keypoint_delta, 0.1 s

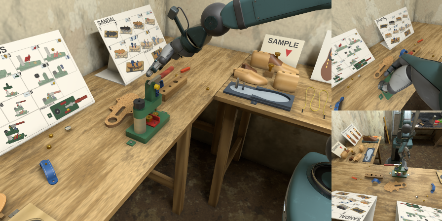R -36 318 683, -70 66 -27, -5 32 94, 13, tips 15 27 125, 15 67 125, 7 43 75. Base. Camera 554, 2 55 83, 100 -3 0

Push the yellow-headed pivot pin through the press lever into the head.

R523516496465461515476476517t500499500i500501500m500500500
